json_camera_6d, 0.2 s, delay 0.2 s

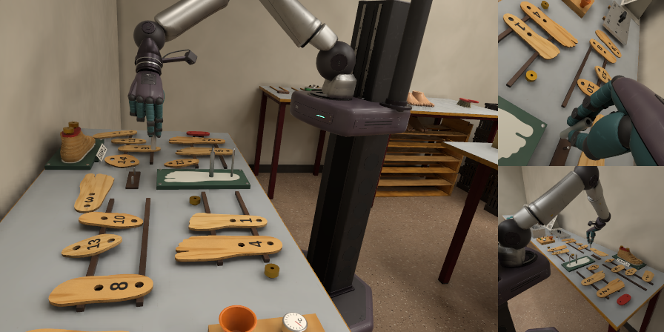R -228 -85 825, -10 93 36, 22 37 -90, 4, tips 15 36 124, 25 53 126, 7 56 126, -10 41 61, -21 40 55. Base. Camera 378, 10 -93 -35
{"arm": {"position": [-0.228, -0.085, 0.825], "rotation": [0.969, 0.014, 0.246, 0.224, 0.371, -0.901], "gripper": 0.004, "thumb": [0.015, 0.036, 0.124], "index": [0.025, 0.053, 0.126], "middle": [0.007, 0.056, 0.126], "ring": [-0.010, 0.041, 0.061], "little": [-0.021, 0.040, 0.055]}, "base": [0.000, 0.000, 0.000]}

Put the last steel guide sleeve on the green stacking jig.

{"arm": {"position": [-0.117, -0.105, 0.857], "rotation": [0.969, 0.014, 0.247, 0.223, 0.379, -0.898], "gripper": 0.000, "thumb": [0.017, 0.043, 0.122], "index": [0.023, 0.049, 0.125], "middle": [0.006, 0.052, 0.124], "ring": [-0.010, 0.042, 0.059], "little": [-0.021, 0.041, 0.053]}, "base": [0.000, 0.000, 0.000]}
